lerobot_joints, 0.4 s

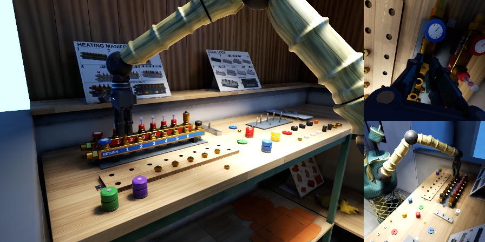R joints 146 17 -6 83 -11 -61 -47, 809 -449 995, 0 1 -100, 62 -79 -1, 17. Torso joints 494. Base. Camera 555 281 1218, 6 -97 -25, -100 -6 0
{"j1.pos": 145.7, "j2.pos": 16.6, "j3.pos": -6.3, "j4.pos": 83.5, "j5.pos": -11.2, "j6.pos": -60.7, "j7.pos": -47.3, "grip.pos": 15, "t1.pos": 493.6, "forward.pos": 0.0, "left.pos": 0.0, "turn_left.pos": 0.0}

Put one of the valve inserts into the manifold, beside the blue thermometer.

{"j1.pos": 145.0, "j2.pos": 16.7, "j3.pos": -6.2, "j4.pos": 84.2, "j5.pos": -11.3, "j6.pos": -59.2, "j7.pos": -47.2, "grip.pos": 0, "t1.pos": 493.6, "forward.pos": 0.0, "left.pos": 0.0, "turn_left.pos": 0.0}
